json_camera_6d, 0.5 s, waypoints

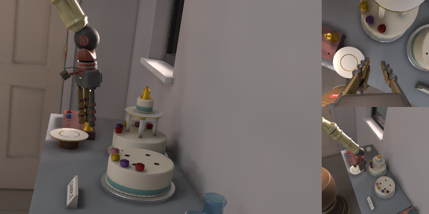R -251 42 1315, -4 95 30, 63 26 -73, 34. Base. Camera 509, 15 -96 -22
{"arm": {"position": [-0.251, 0.042, 1.315], "rotation": [0.776, -0.163, 0.609, 0.629, 0.256, -0.734], "gripper": 0.034}, "base": [0.000, 0.000, 0.000]}

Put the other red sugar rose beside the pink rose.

{"arm": {"position": [-0.339, -0.001, 1.497], "rotation": [0.900, -0.102, 0.423, 0.435, 0.259, -0.863], "gripper": 0.034}, "base": [0.000, 0.000, 0.000]}
